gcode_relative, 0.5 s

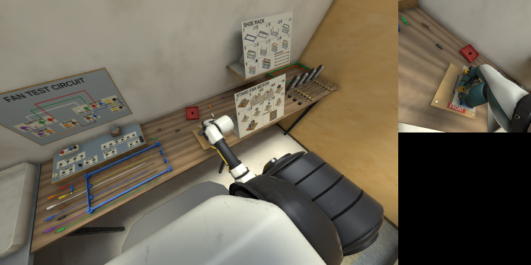R 422 -301 896, -1 0 -100, 99 -10 -1, 13, tips 15 33 124, 24 61 125, 6 61 124, -10 43 56, -22 42 51. Base. Head -29 55. Camera 53 -37 1553, 50 -28 -82, -49 -87 0

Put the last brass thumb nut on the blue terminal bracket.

G91 G1 X0.5 Y-0.2 Z1.7 A0.1 B-0.1 C12.1 S18.0
M100 (thumb) -0.7 -13.4 3.1
M100 (index) 2.0 9.1 1.7
M100 (middle) -0.1 9.4 2.9
